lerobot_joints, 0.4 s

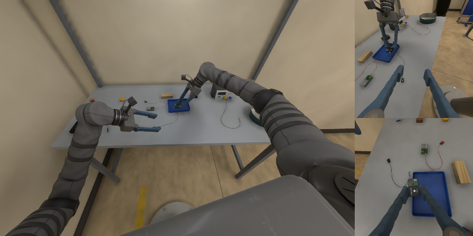R joints 73 38 -74 63 135 -90 134, 657 -203 66, 2 58 -82, 100 0 2, 28. L joints 31 19 -27 118 -147 103 -71, 486 -19 133, 17 -77 -61, -98 -5 -21, 60. Camera 96 -22 576, 65 -18 -74, -27 -96 0
{"right_j1.pos": 72.9, "right_j2.pos": 38.5, "right_j3.pos": -73.8, "right_j4.pos": 62.7, "right_j5.pos": 135.4, "right_j6.pos": -89.6, "right_j7.pos": 134.0, "right_grip.pos": 23, "left_j1.pos": 31.1, "left_j2.pos": 18.6, "left_j3.pos": -26.7, "left_j4.pos": 117.6, "left_j5.pos": -147.3, "left_j6.pos": 103.3, "left_j7.pos": -70.9, "left_grip.pos": 48}

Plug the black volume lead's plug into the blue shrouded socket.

{"right_j1.pos": 74.9, "right_j2.pos": 31.2, "right_j3.pos": -75.3, "right_j4.pos": 50.4, "right_j5.pos": 132.1, "right_j6.pos": -90.4, "right_j7.pos": 134.1, "right_grip.pos": 0, "left_j1.pos": 31.2, "left_j2.pos": 18.7, "left_j3.pos": -26.7, "left_j4.pos": 117.3, "left_j5.pos": -146.8, "left_j6.pos": 103.5, "left_j7.pos": -71.1, "left_grip.pos": 48}
